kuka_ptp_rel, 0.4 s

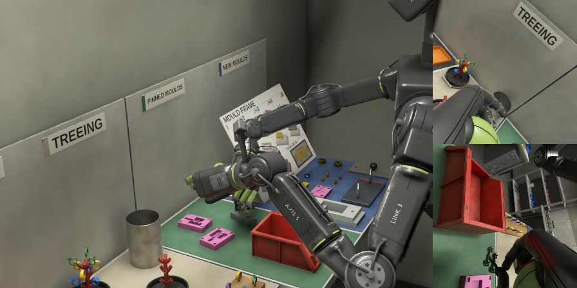R joints 64 26 -79 82 103 -51 -95, 496 28 96, 39 32 -86, -57 82 5, 0, tips 18 35 106, 19 53 108, 6 44 65, -10 42 58, -21 41 52. L joints 17 41 -8 123 41 -60 97, 528 198 270, 44 -82 -37, -82 -53 21, 27, tips 15 -18 124, 15 -76 126, 6 -43 74, -10 -40 66, -21 -39 59. Torso joints 467. Base. Camera 125 1388 847, 27 -89 -37, -96 -28 -4

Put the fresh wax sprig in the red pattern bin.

R: PTP_REL {A1 0.30, A2 -1.23, A3 0.06, A4 4.22, A5 4.39, A6 -8.84, A7 -8.86}
R: GRIP(0.2)
R: SET_thumb({thumb_x -0.6, thumb_y -1.0, thumb_z 0.6})
R: SET_index({index_x 0.0, index_y 1.5, index_z 0.5})
R: SET_middle({middle_x 0.0, middle_y -0.7, middle_z 1.5})
R: SET_ring({ring_x 0.1, ring_y -0.2, ring_z 1.2})
R: SET_little({little_x -0.8, little_y -0.1, little_z 1.2})
L: PTP_REL {A1 0.19, A2 0.05, A3 0.01, A4 0.05, A5 0.10, A6 -0.19, A7 0.07}
L: GRIP(26.4)
SET_torso({t1 -1.3})
